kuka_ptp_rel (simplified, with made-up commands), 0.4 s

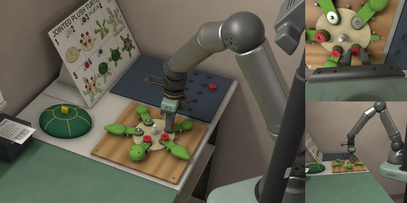R joints -55 27 -35 120 24 40 -47, 428 185 37, 0 0 -100, 78 -63 0, 25. Torso joints 453. Base. Camera -707 787 1104, 72 -34 -61, -38 -92 6

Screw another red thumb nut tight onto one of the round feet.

PTP_REL {A1 -9.05, A2 3.70, A3 -11.46, A4 0.06, A5 8.85, A6 2.95, A7 40.56}
GRIP(0.0)
SET_torso({t1 -1.0})
